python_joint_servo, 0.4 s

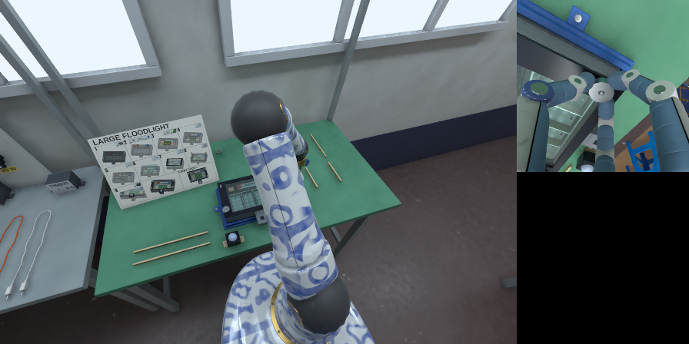R joints -14 42 -39 117 46 36 124, 451 -128 881, 1 -1 -100, -100 1 -2, 19, tips 0 -18 146, 14 6 146, -14 13 144. Torso joints 585. Base. Camera 14 129 1605, 61 -19 -77, -29 -96 0
arm.servo_j([-0.247, 0.736, -0.686, 2.044, 0.799, 0.624, 2.165])
arm.gripper.move(0.019)
arm.move_thumb(0.000, -0.018, 0.146)
arm.move_index(0.014, 0.006, 0.146)
arm.move_middle(-0.014, 0.013, 0.144)
torso.move(0.585)
base.move(0.000, 0.000, 0.000)

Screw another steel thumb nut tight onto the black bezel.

arm.servo_j([-0.287, 0.756, -0.733, 2.043, 0.838, 0.647, 2.335])
arm.gripper.move(0.002)
arm.move_thumb(0.000, 0.006, 0.134)
arm.move_index(-0.014, -0.007, 0.126)
arm.move_middle(0.002, -0.008, 0.130)
